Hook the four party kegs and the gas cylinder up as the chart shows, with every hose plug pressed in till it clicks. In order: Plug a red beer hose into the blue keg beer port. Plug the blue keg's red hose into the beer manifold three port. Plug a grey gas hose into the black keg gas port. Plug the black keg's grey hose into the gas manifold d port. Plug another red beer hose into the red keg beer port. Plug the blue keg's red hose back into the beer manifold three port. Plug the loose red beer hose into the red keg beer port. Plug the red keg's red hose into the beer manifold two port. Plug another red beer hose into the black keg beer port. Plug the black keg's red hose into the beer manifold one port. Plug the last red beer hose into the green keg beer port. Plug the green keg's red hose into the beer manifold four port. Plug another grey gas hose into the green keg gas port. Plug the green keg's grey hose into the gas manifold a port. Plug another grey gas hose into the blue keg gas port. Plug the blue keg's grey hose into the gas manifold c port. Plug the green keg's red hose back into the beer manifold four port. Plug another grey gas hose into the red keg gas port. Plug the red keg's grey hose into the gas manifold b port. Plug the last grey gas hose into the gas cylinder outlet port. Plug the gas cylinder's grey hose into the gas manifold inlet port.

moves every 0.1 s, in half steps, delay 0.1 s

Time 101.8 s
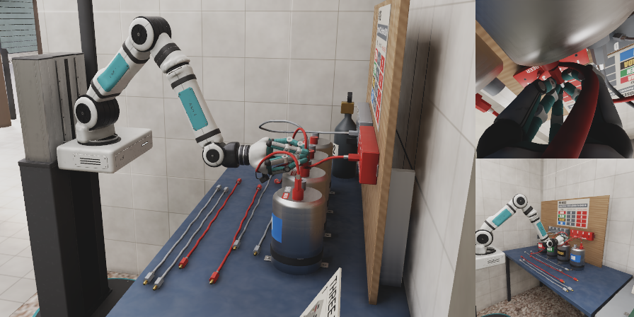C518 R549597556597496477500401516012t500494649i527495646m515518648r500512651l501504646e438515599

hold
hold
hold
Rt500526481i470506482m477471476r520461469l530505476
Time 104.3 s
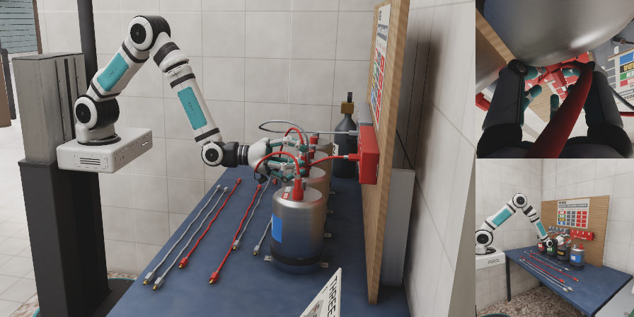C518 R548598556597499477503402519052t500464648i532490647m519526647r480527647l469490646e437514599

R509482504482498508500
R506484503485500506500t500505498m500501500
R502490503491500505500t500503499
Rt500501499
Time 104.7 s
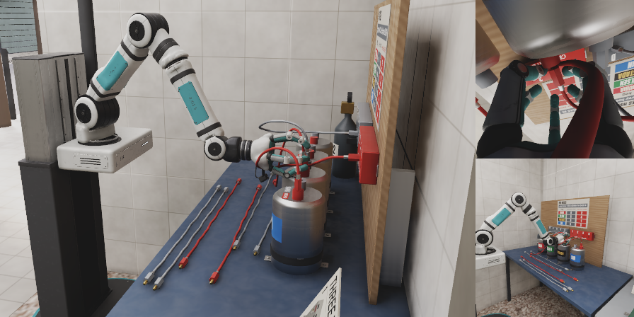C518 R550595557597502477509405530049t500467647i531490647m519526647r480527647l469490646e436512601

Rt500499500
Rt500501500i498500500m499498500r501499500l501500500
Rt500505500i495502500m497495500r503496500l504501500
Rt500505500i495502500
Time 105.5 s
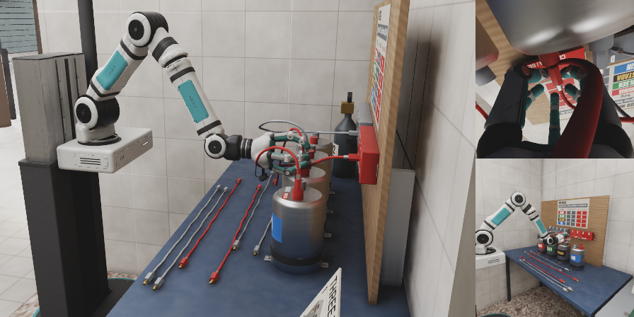C518 R550595557597503477510405531037t500474647i526492647m516521647r484522647l473492646e435512601

Rt500506500m496496500r503496500l505501500
Rt500506500m497496500r503496500l505501500
Rt500506500m497495500r503496500l505502500
Rt500506500m497495500r503496500l505502500
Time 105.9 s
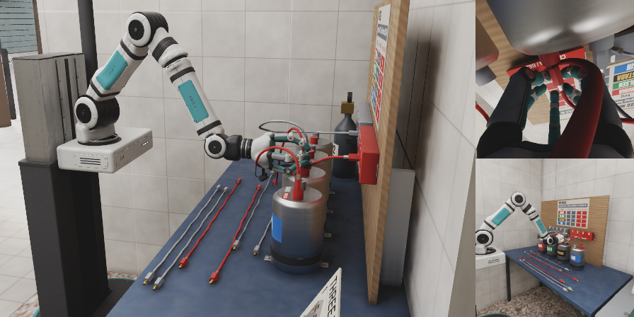C518 R550595557597503477510405531025t500480647i528492647m511516647r487518647l479493647e435512601

Rt500507499m496495499r503496500l505502500
Rt500508499m496494499r503495500l505502500
Rt500508499m495494499r503495500l505502500
Rt500508499i499499500m498498499r504495500l505502500
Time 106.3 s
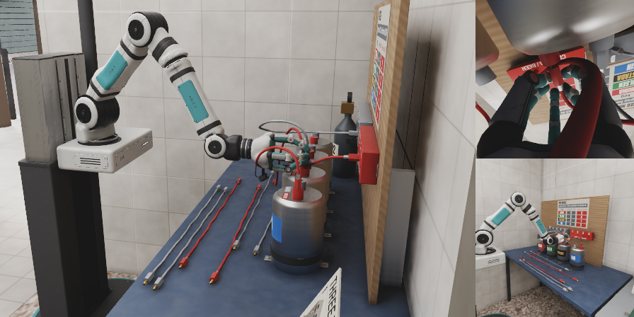C518 R550595557597503477510405531016t500484648i528492647m509513648r490513647l484495647e435512601

Rt500509498r504495500l506502500
Rt500511498r504495500l506502500
Rt500511497r505493501l506502499
Rt500512498r505492500l508503501
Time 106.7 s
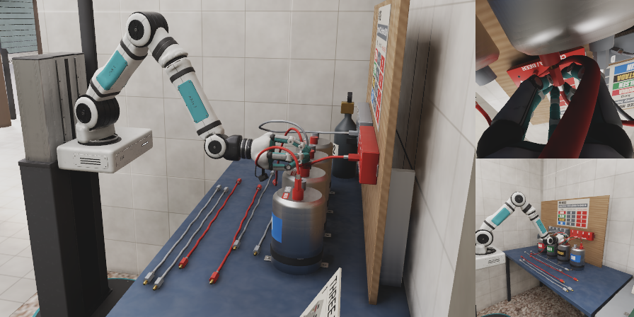C518 R550595557597503477510405531010t500488650i528492647m510513649r494509648l489497648e435512601

Rr505491499l509503500
Rl510503498
Rt500512494i495500498m495493496l511503495
Rt500521489i484504493m488484489r509483489l522506487
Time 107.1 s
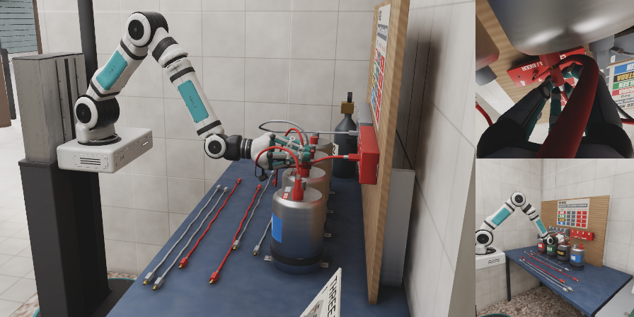C518 R550595557597503477510405531006t500491651i529492647m511514649r499506650l490498652e435512601

Rt500528484i474507487m482476481r514475481l532509478
Rt500531481i471508483m480474477r516472476l537509473
Rm480477479l536508474
R497502499m479479480l536508475
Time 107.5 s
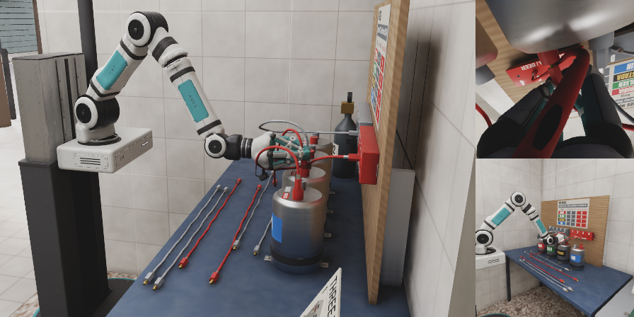C518 R550594557597502477509405531001t500493650i526494646m511508646r504502647l492500650e435512601

hold
hold
hold
hold
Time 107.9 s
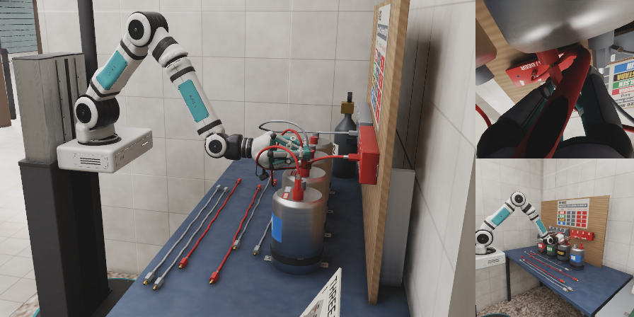C518 R551594557597502477509405531001t500493650i525494646m512507646r504501646l493501650e435512601

Rl536507474
hold
hold
hold
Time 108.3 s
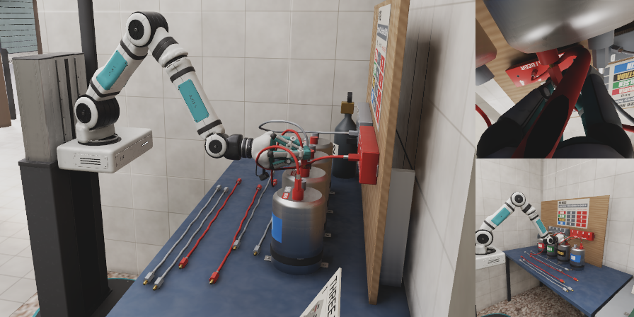C518 R551594557597502477509405531001t500493650i525494646m512507646r505501646l493501650e435512601

hold
hold
hold
hold
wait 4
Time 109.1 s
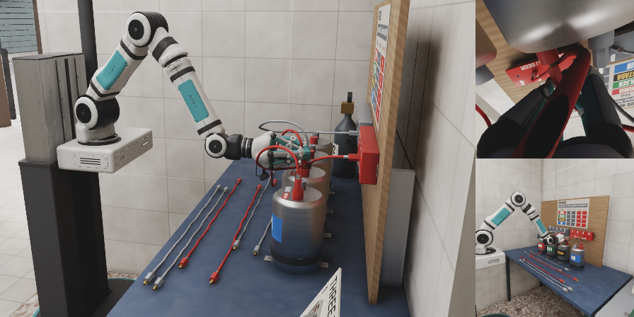C518 R551594557597502477509405531001t500493650i525494646m512507646r505501646l493501650e435512601

R495502499
R493502500
R490506499
R488508500
R488518500i473506485
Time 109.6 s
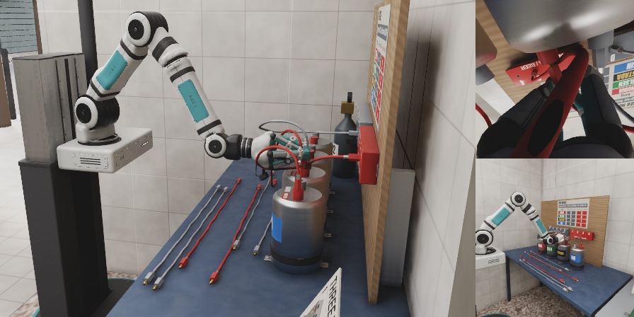C518 R550594557597502477509405531001t500493650i525495646m512507646r505501646l493501650e435512601

R493526500
R498524497i479501488l536507475
R499524498
R497518499
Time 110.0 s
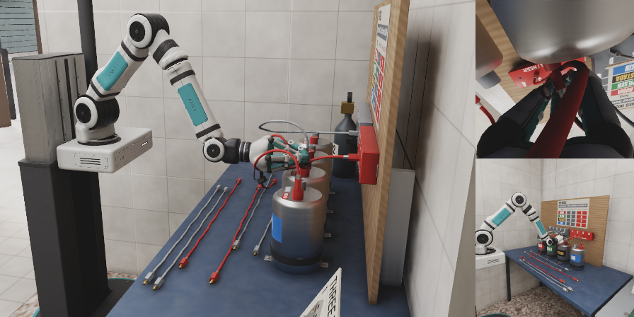C518 R549598557597502478509405531001t500493650i518500642m511508646r506500646l493502650e437513600

R497512499
R497504499m479478479
R497494499
R497488499
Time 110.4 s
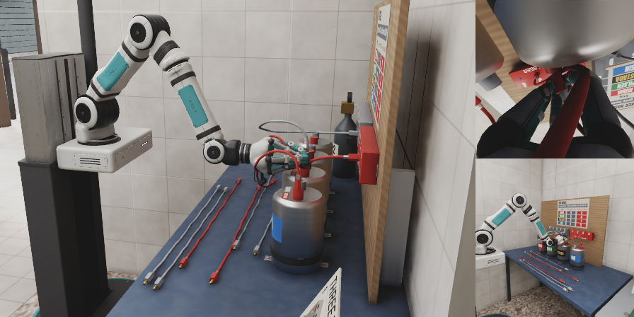C518 R549598557597502478509405531001t500493650i518500642m511508646r506500645l493502650e437514600

R496486498
Rt500525486i487499493m482483485r508482487l529505482
R497494499t500524487i489499495m483485487r507483489l528504484
hold
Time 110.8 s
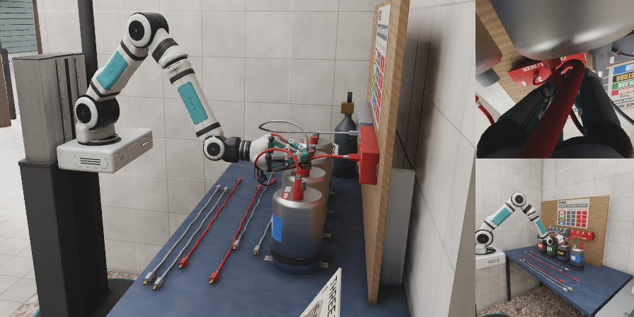C518 R549596557597503478510405531002t500493650i518498642m511508646r506500645l493502650e436512601

Rm483484486
Rt500520489i492499497m484486488r505485491l524503487
Rt500518491i495498499m486489491r502488494l520502490
hold
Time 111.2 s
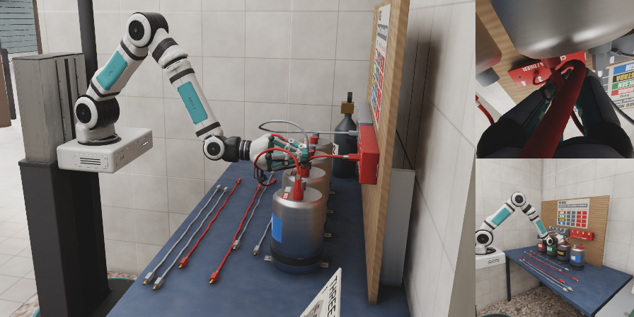C518 R549596557597503477510405531002t500494650i518498642m512509647r506501646l493502650e436512601

Ri495498498
Rt500520489i492499496m485486488r504485491l524502487
Rt500518491i495499498m486488491r503488494l521501490
Rr502488494
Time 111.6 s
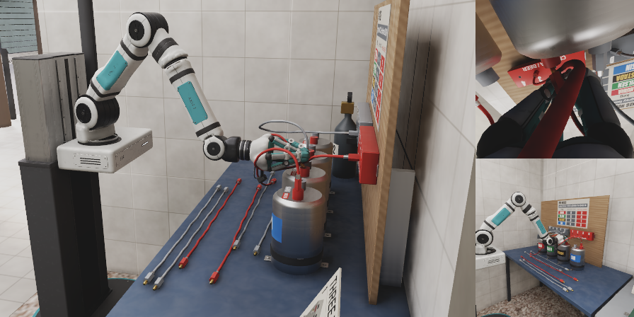C518 R549596557597503477510405531002t500493650i518497643m512509648r505501646l493502650e436512601

Rt500519490i493499497m485487489r503487492l522502488
Rt500518491i495499498m487488490r504489494l520502489
Rt500511494i497498499m490492492r500495497l514500493
Rt500495498i504495502m498503497r489509502l496495498
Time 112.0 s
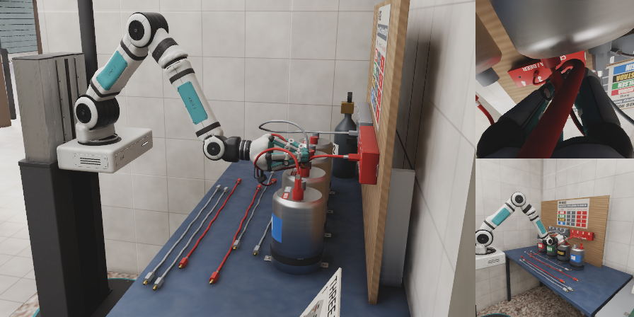C518 R549596557597503477510405531002t500493650i518497643m512509648r505501646l492502650e436512601

Rt500480497i510494503m505513498r481521501l482490497
Rt500477497i511494503m506514499r479523502l479490497
Rt500478498i510495503m507514500r481520502l483492498
Rt500484496i504498501m506511500r490510500l490496499
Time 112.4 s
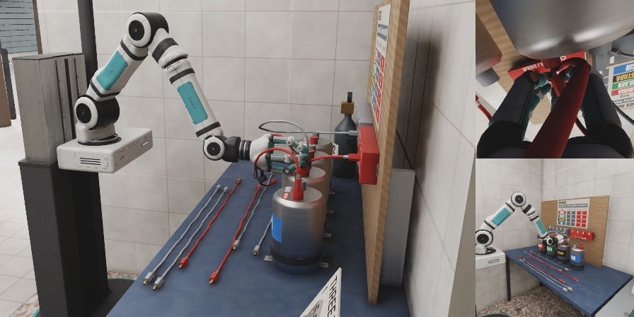C518 R549596557597503477510405531025t500478648i525492645m515519646r492515647l481495648e436512601

Rt500494497
Rt500501500m502504500
Rt500504502m501501501l499499500
Rt500504502m500500501l499499500
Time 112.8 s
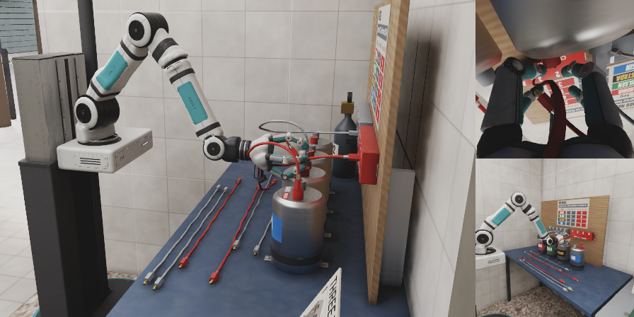C518 R549596557597503477510405531051t500465645i529490647m520529646r483524647l472491646e436512601

R496498500m499498501l499499500
R494498501t500501500l499499500
R475494505m498497500
R453490511m498497500
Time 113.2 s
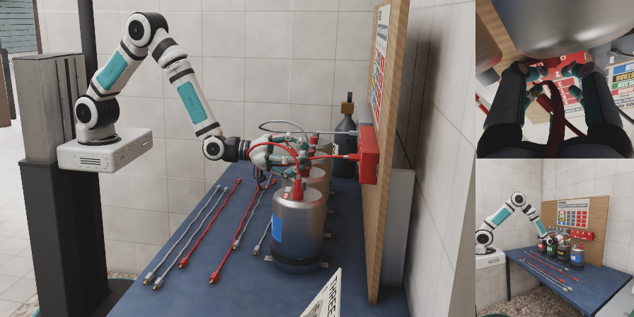C518 R549596557597503477510405531048t500469647i529490647m520528647r482525647l471490647e435512601

R433486523504500507500l501500500
R420486533508498518500m499498500
R411488545513498530500m499498499
R402494555516498539500l502500500
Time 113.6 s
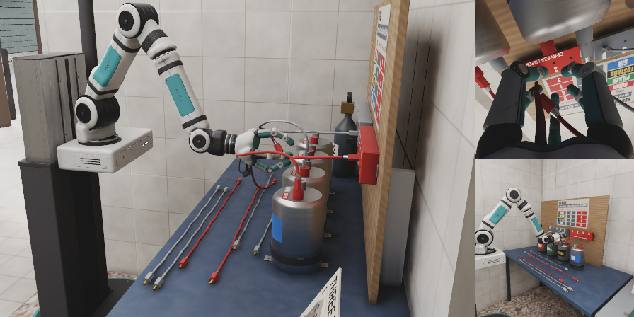C518 R537593561597509479515405529045t500469647i529490647m518525647r482525647l470490647e426504605

R396492563516502544500
R407494564517508545500
R413504574522516545500l500500499
R422510585528524539500m500501500
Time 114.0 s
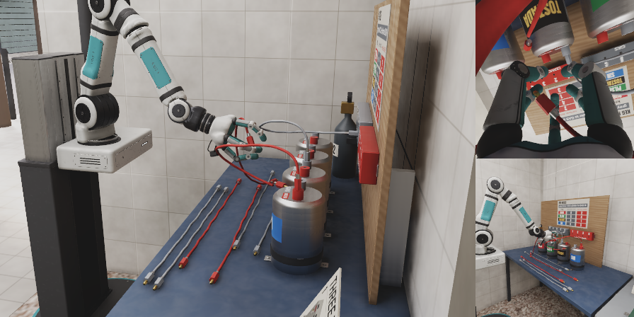C518 R516594575590540481543412518044t500469647i529490647m517524646r482525647l471490647e401492620

R429512593533528536500
R437502597539528535500
R443496601543524533500m501501501l500500501
R453512606543520530500
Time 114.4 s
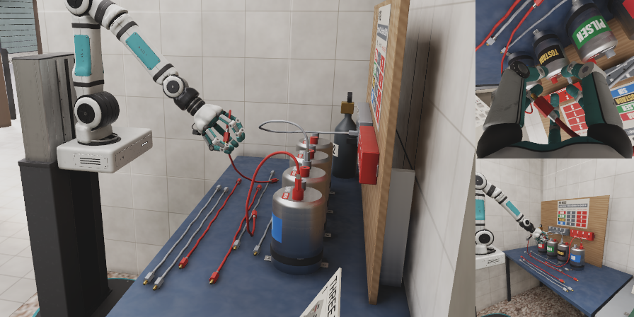C518 R499596594570568478567427487045t500469647i529490647m517524646r482525647l471490646e379490631

R464530616546516527500
R474534617545512522500
R483538614543510519500
R500558602537512515500
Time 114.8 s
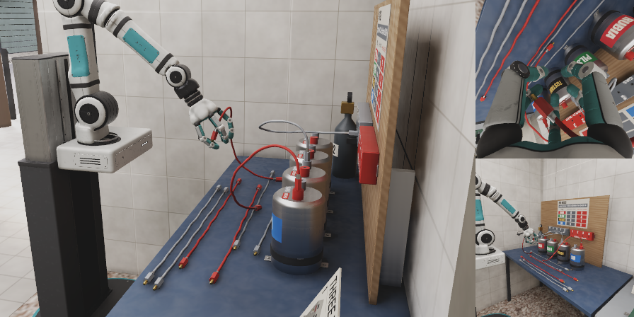C518 R489602618553585495575450457046t500469647i529490647m518525647r482525647l470490647e373491631

R512576592536518514500
R524574593537524515500
R536562590539528519500
R553554575539530523500l501500499
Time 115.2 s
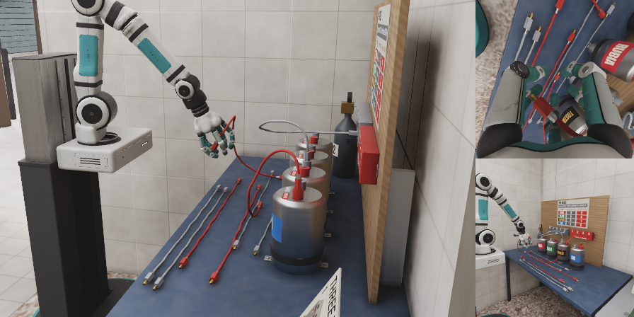C518 R490617640543589512572473436046t500469647i529490647m518525647r482525647l470490647e390490630

R572548555540532525500
R585542531541534522500
R591538509542536520500
R595534493541540515500
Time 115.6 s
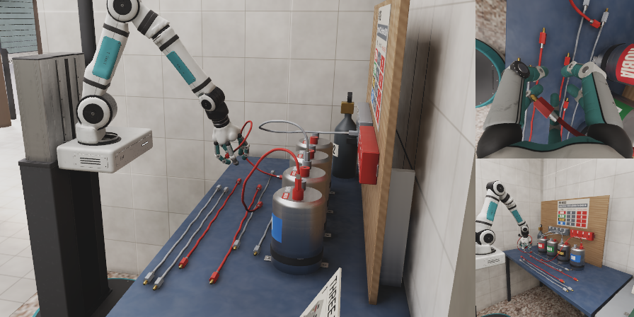C518 R504628654531591529556507417046t500469647i529490647m518525647r482525647l471490646e416496631

R597530483538538510500
R591526477531532505500
R576520476524526502500
R551514484516518500500
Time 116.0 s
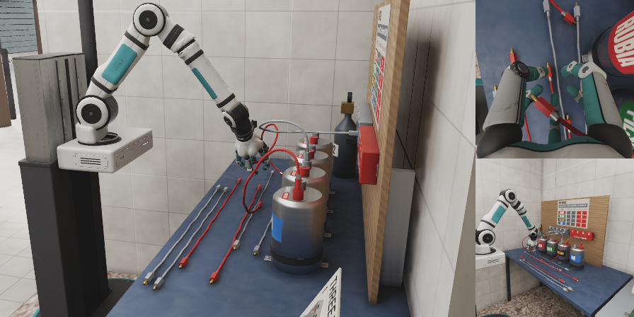C518 R524635652532584544531535412046t500469647i529490647m518525647r482525647l471490646e436506627

R527506491509510499500
R511500496
R502500496
hold
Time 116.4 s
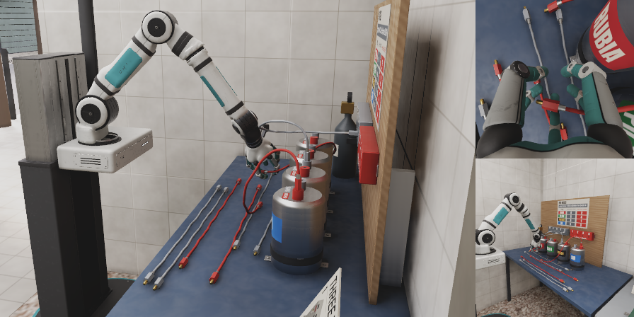C518 R532637650535580548523543412046t500469647i529490647m518525647r482525647l471490646e441511625

hold
hold
hold
R498498497
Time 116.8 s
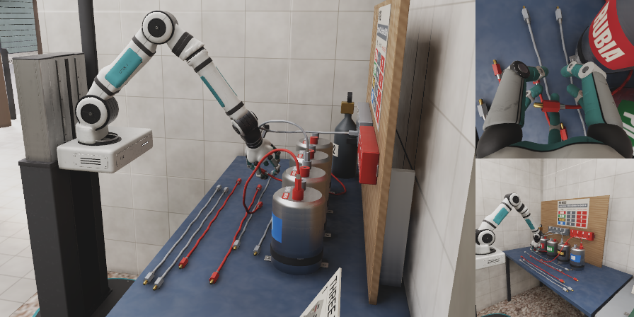C518 R532637650536580548523542412046t500469647i529490647m518525647r482525647l471490646e441511625

hold
hold
R487506498497508506500
R478516499494516513500
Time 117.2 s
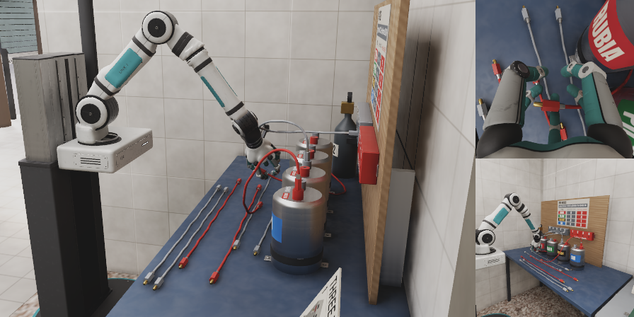C518 R532637650536580548523542412046t500469647i529490647m518525647r482525647l471490646e441511625

R479528500490522518500
R487536498489526520500
R496534498491524519500
R503528498493520516500
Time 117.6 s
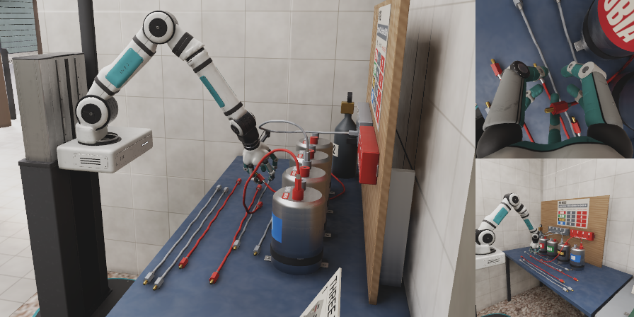C518 R528643649532587537503538408046t500469647i529490647m518525647r482525647l471490646e442511628

R505528497494512510500
R505528497498506504500t500502500i499501500m498498500r501498500
R503526498t500506500i495502500m496495500r503495500l504502501
R503518498t500509500i492503500m494492499r505493500l507503500
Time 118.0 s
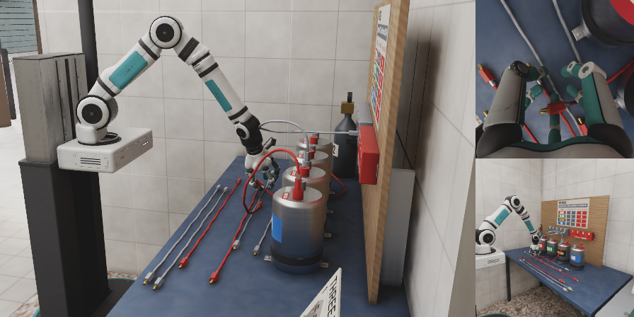C518 R529651649528591531491534407045t500470647i529490647m518525647r482525647l471490646e446515629

R501510497500500500500t500510500i490503500m493491500r507491500l510504500
Rt500511500i489503500m494491500r507491500l511504500
Rt500505500i495502500m497495500r504495500l505501500
Rt500504499i494502499m497496499r503496499l505501499
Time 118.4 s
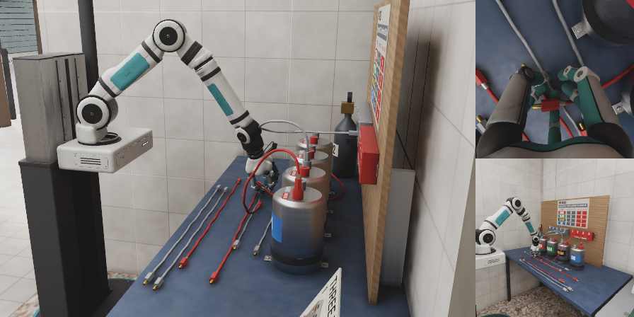C518 R530653649528591531490534407024t500481647i520494647m512516647r488516648l480494647e448517629

Ri497501498m497497498r503496498l504501498
Rt500505497i493502496m495493495r505493495l508503496
Rt500508496i490503494m493490493r508490493l511504494
Rt500508496i489503494m493490494r507490493l511504494
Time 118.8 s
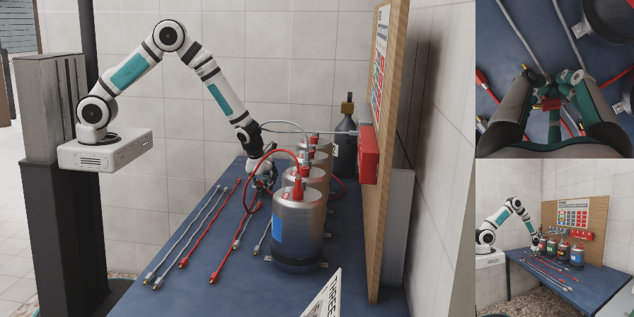C518 R530653649528591531490534407012t500485646i514496645m508511645r492511646l486495645e448517629

hold
R496498500m495494496
R483494503504496502500t500505498i493503496
R465488507505492504500
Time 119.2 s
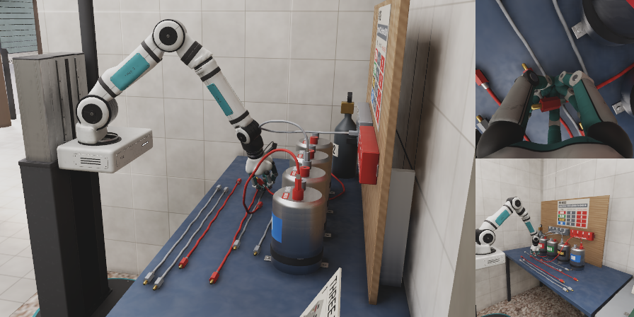C518 R530653649528591531490534407004t500489644i510496643m506507643r494508643l490496643e448517629

R439484510510488506500
R419480515515482510500t500496502i504499503m504506503r497505503l496499503
R413472518516480511500m505507504r497506504
R416466519516478511500t500496502m505507505r496506505
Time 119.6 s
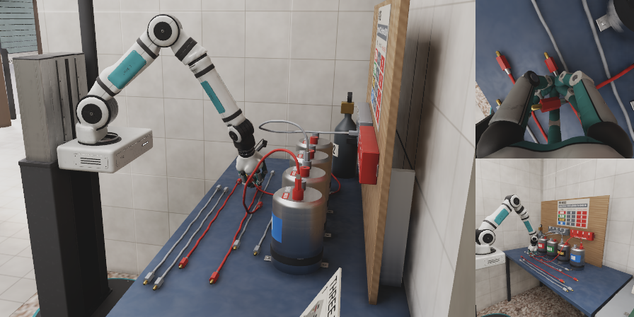C518 R517650652520590540497541409005t500489645i511496644m506508644r493508644l489496644e444513628

R424452521516478511500m503505503r498504503
R436438521516478511500r500501501
R457424521516478511500m499499499r501498498
R477416525517478513500m498498498
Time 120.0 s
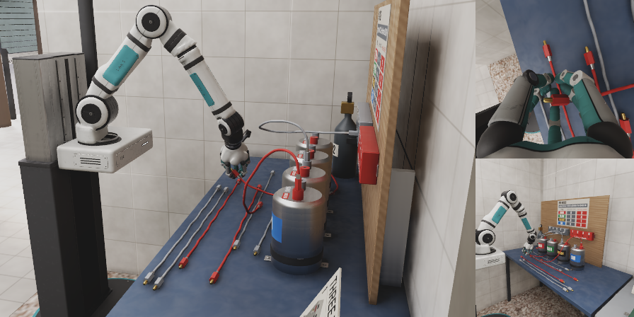C518 R501640657506585552508551415019t500485647i514495646m512515648r490515649l486495646e435506627

R494420538517480513500m497497498
R505432553516480511500
R515458561514482508500r501499500
R525484562511486507500m498498500
